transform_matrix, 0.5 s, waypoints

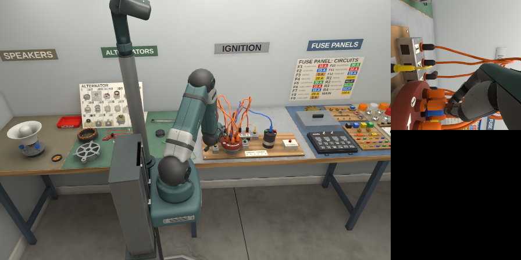R 375 466 1012, 72 29 -63, -11 95 30, 0, tips 16 39 125, 16 55 126, 6 45 63. Base. Camera 50 -699 1895, 10 81 -58, 99 -14 -2
matrix: -0.683 -0.112 0.722 0.375 0.147 0.947 0.286 0.466 -0.716 0.302 -0.630 1.012; gripper: 0.000; thumb: 0.016 0.039 0.125; index: 0.016 0.055 0.126; middle: 0.006 0.045 0.063
base: 0.000 0.000 0.000

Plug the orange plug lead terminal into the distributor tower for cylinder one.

matrix: -0.686 -0.101 0.721 0.376 0.153 0.948 0.278 0.464 -0.711 0.301 -0.635 1.004; thumb: 0.020 0.074 0.106; index: 0.024 0.018 0.105; middle: 0.007 0.045 0.063
